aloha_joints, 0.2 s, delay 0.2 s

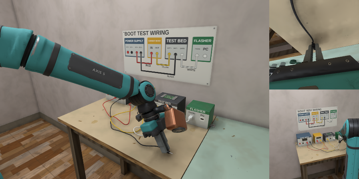R joints 26 -3 122 -33 54 85, 521 -328 30, -3 -47 -88, 100 -6 0, 10. Camera 56 -534 439, 76 56 -33, 58 -81 -3
[0.446, -0.054, 2.132, -0.569, 0.947, 1.491, 0.10]

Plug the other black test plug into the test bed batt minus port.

[0.428, -0.107, 2.099, -0.488, 0.869, 1.126, 0.00]
